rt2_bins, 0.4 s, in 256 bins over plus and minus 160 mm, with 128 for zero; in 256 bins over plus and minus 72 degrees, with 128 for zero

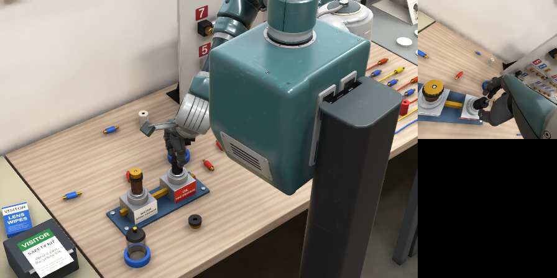R 406 -75 125, -1 -1 -100, 90 -43 0, 32, tips 15 23 124, 24 70 126, 6 70 125, -10 40 66, -21 39 60. Base. Camera -480 708 1136, 55 -55 -63, -71 -71 1

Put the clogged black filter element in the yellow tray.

0 128 128 121 128 128 128 238 128 131 127 127 124 127 128 126 127 128 128 128 128 128 128 128 128 128
